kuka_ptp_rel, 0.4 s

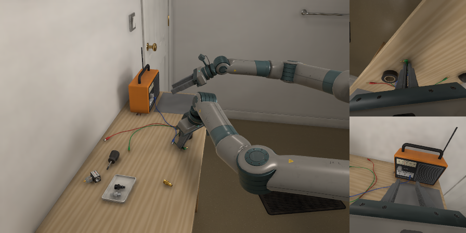R joints 60 68 -55 85 -114 37 15, 804 -568 971, 86 6 -50, 7 -100 0, 54. L joints 79 -8 -78 62 61 -74 31, 729 -227 877, 34 -27 -90, 62 78 0, 4. Torso joints 636. Base. Camera 622 743 1559, 12 -86 -49, -99 -14 1

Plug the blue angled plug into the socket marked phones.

L: PTP_REL {A1 -0.02, A2 1.62, A3 -0.15, A4 3.96, A5 -1.51, A6 -2.11, A7 5.69}
L: GRIP(0.0)
